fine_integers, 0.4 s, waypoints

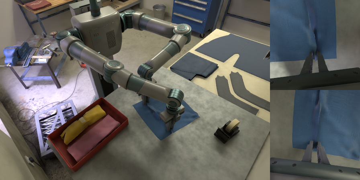R 792 20 13, 1 0 -100, 2 100 0, 16. L 560 23 14, 0 0 -100, -2 -100 0, 17. Base. Camera 1130 -391 887, -58 35 -73, 56 83 -5
79249,1964,1341,329,31357,-12,1621,56008,2307,1354,31410,-319,-12,1652,0,0,0

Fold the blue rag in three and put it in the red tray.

79181,1964,810,320,31450,-34,1121,56020,2340,963,31413,-308,-24,1054,-8,-8,-1
